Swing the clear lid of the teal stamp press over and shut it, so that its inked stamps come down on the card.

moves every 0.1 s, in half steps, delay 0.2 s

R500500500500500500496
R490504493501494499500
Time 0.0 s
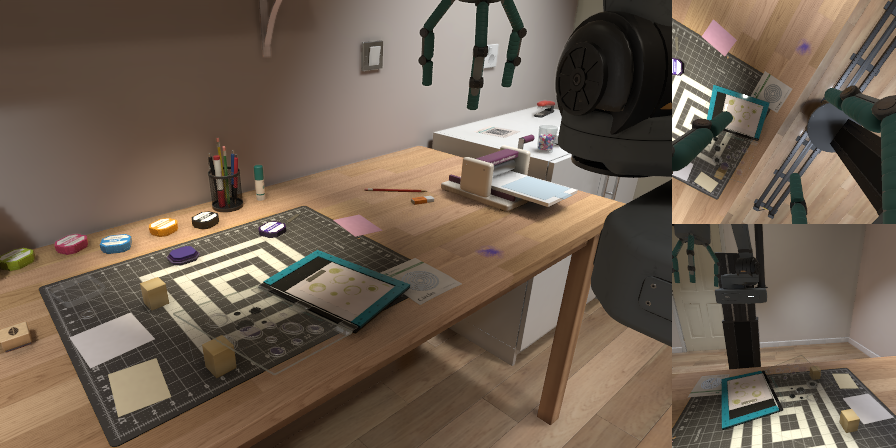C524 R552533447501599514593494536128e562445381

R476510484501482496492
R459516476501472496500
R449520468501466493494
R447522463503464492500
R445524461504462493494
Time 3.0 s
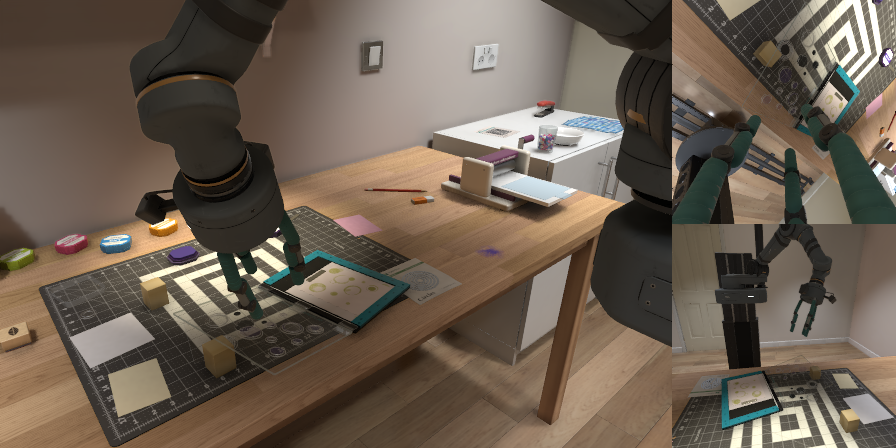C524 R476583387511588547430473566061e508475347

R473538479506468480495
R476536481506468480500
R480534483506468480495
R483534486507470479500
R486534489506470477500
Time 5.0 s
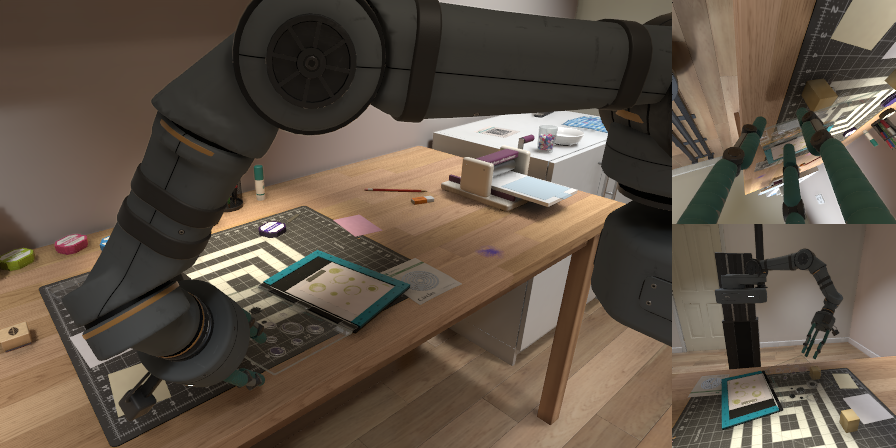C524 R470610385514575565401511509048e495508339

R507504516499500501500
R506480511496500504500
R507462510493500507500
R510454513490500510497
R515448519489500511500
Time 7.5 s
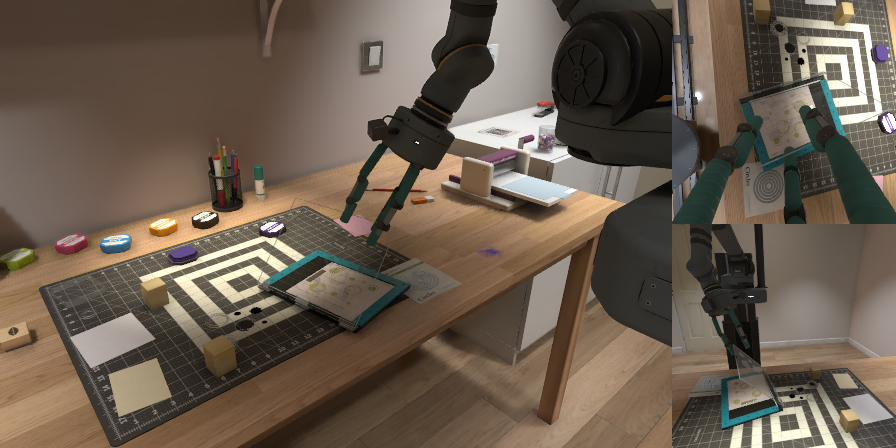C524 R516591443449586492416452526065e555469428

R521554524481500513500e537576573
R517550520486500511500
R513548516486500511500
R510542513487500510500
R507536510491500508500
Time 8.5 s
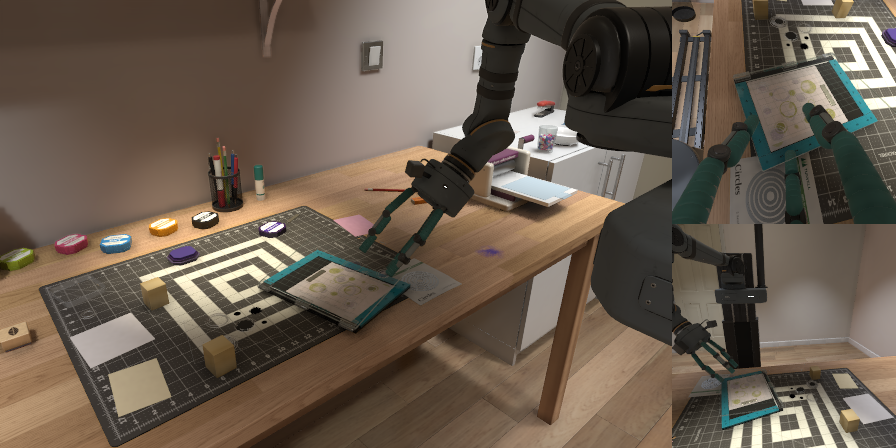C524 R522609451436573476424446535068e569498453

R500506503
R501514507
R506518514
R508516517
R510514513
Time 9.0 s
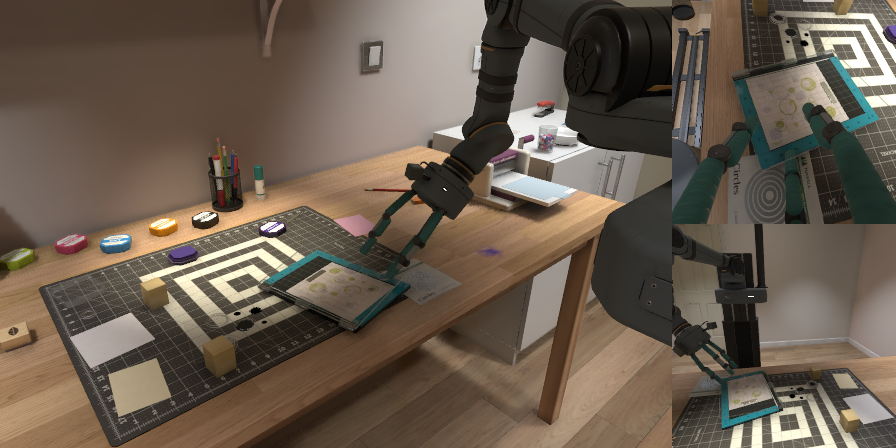C524 R522611452437573476424446535068e570500454

R507512510
R507510510
R508502511
R515490513501502499500
R521476510504500496511
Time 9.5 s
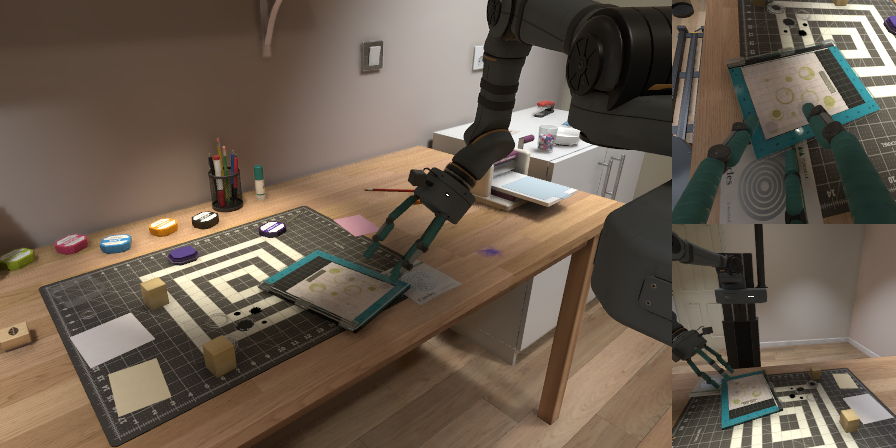C524 R525614456437574476424446535068e572503456

R528462506510500490500
R530448502516500485524
R531438497520498483500
R530432493519498482525e489406438
R527434490519498482500
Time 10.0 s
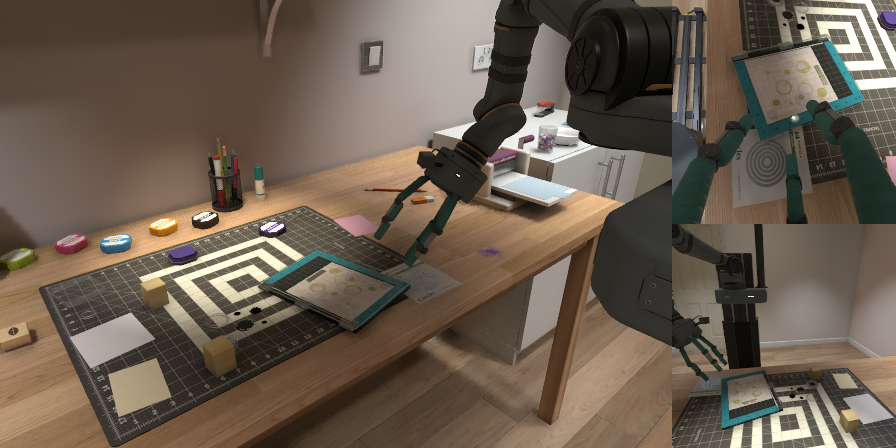C524 R533601456445583486418451529093e573487449

R521438487519498482500
R513456490514498486500
R506480494
hold
hold
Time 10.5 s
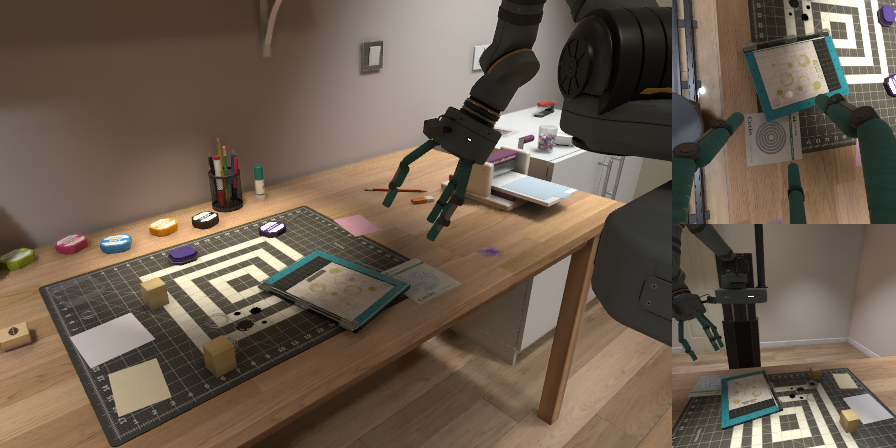C524 R537589454455589497413457523105e570469435

hold
hold
hold
hold
hold
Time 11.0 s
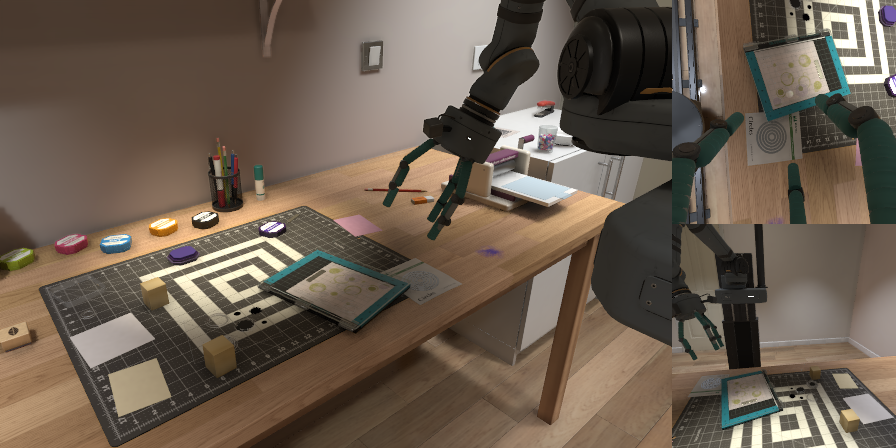C524 R537590454455589496413457523105e570469435

hold
hold
hold
hold
hold
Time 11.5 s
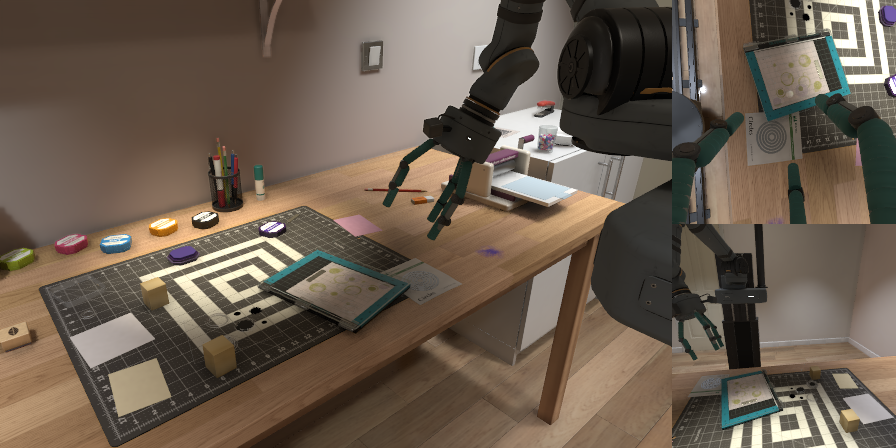C524 R537590454455589496413457523105e570469435

hold
hold
hold
hold
hold
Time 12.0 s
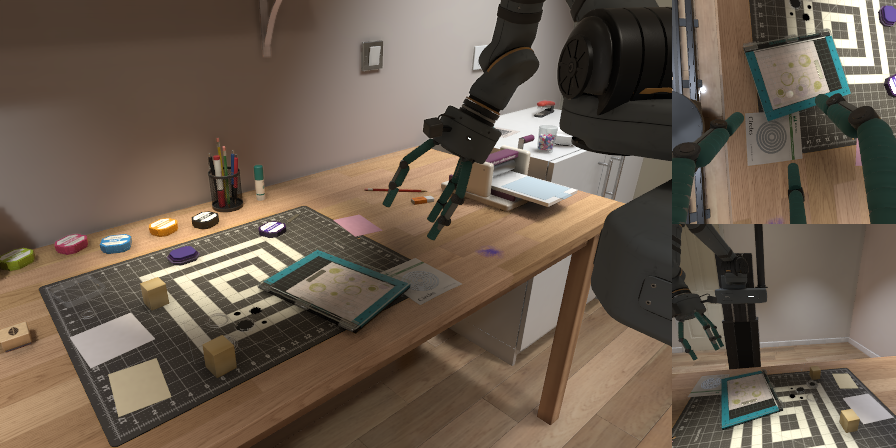C524 R537590454455589496413457523105e570469435

done
